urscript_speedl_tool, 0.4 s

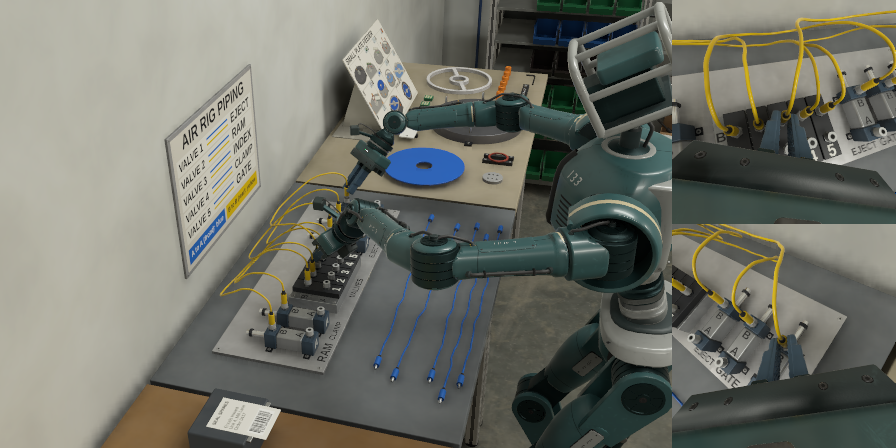R 12 1038 1888, -59 75 -30, -46 0 89, 12. L -62 1038 1571, -47 76 44, 68 0 74, 12. Base. Camera 1129, -1 52 85, 100 2 0

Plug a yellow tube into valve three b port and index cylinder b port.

speedl(in_tool([-0.031, -0.003, 0.033, 0.00, 0.00, 0.00]), a=5) # right
rq_move(255) # right
speedl(in_tool([-0.030, 0.002, 0.033, 0.01, 0.01, 0.00]), a=5) # left
rq_move(254) # left
set_base([0.000, 0.000, 0.000])
